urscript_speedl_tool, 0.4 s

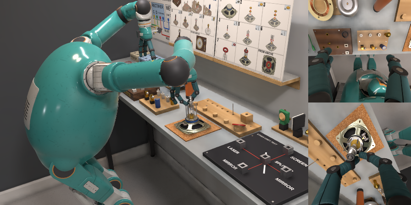R 75 597 1388, 0 100 1, -100 0 6, 18, tips 0 -8 145, 12 6 145, -12 49 146. L -78 484 1700, 0 100 0, 37 0 -93, 126, tips 0 75 145, 12 -74 147, -12 -74 147. Base. Camera 1527, -4 39 92, 99 10 0

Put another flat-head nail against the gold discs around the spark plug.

speedl(in_tool([0.004, -0.002, 0.009, 0.00, 0.00, 0.00]), a=5) # right
rq_move(221) # right
set_thumb([0.000, 0.000, 0.000]) # right
set_index([0.000, 0.000, 0.000]) # right
set_middle([0.000, 0.000, 0.000]) # right
speedl(in_tool([0.000, 0.000, 0.000, 0.00, 0.00, 0.00]), a=5) # left
rq_move(0) # left
set_thumb([0.000, 0.000, 0.000]) # left
set_index([0.000, 0.000, 0.000]) # left
set_middle([0.000, 0.000, 0.000]) # left
set_base([0.000, 0.000, 0.000])
